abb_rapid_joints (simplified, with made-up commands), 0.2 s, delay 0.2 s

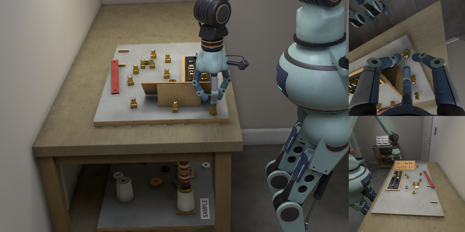R joints -39 28 118 -6 30 9, 335 274 72, 1 0 -100, 83 56 1, 28, tips 0 -22 146, 19 11 147, -19 11 146. Torso joints 316. Base. Camera 390 1538 722, 4 -87 -49, -100 -2 -4
MoveAbsJ [-38.7,28.4,117.6,-5.7,30.2,9.2], v10, fine, tool0;
g_MoveTo 27.8;
Set_thumb [0.0,-22.2,146.4];
Set_index [19.3,10.9,146.7];
Set_middle [-18.6,10.6,146.4];
Set_torso [315.9];
Set_base [0.0,0.0,0.0];

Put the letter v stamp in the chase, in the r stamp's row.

MoveAbsJ [-38.7,29.9,118.4,-6.1,27.7,14.7], v60, fine, tool0;
g_MoveTo 27.7;
Set_thumb [0.0,-22.3,146.4];
Set_index [19.2,10.9,146.0];
Set_middle [-18.8,10.6,146.3];
Set_base [0.1,0.0,0.0];
